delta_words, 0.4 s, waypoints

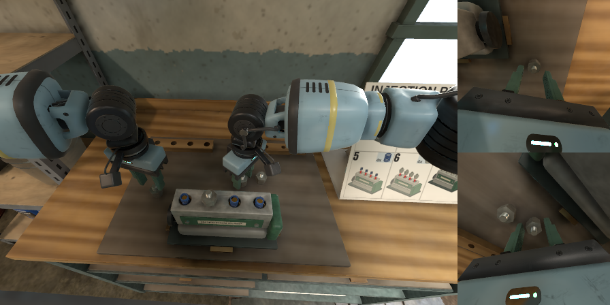R 38 436 294, 0 100 0, -65 0 -76, 41. L -193 399 259, 0 100 -1, -96 0 28, 41. Base. Head 3 48. Camera 474, 0 74 67, 100 0 0

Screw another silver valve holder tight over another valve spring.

R right 0 tipaway 0 close 40 L right 0
